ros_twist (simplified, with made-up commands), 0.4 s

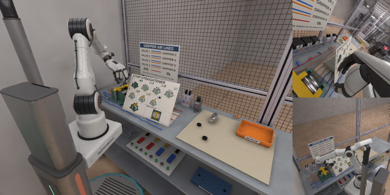R 516 106 209, 0 -6 -100, -4 -100 6, 44, tips 21 33 177, 34 99 178, 9 99 178, -14 57 94, -30 56 85. Base. Camera -408 -561 640, 80 39 -45, 43 -90 -2

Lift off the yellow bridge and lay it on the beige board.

twist: {linear: {x: 0.165, y: 0.133, z: -0.069}, angular: {x: -0.02, y: 0.01, z: -0.42}}
gripper: {position: 0.045}
thumb: {thumb_x: 0.000, thumb_y: 0.000, thumb_z: 0.000}
index: {index_x: 0.000, index_y: 0.000, index_z: 0.000}
middle: {middle_x: 0.000, middle_y: 0.000, middle_z: 0.000}
ring: {ring_x: 0.000, ring_y: 0.000, ring_z: 0.000}
little: {little_x: 0.000, little_y: 0.000, little_z: 0.000}
cmd_vel: {linear: {x: 0.000, y: 0.000}, angular: {z: 0.000}}
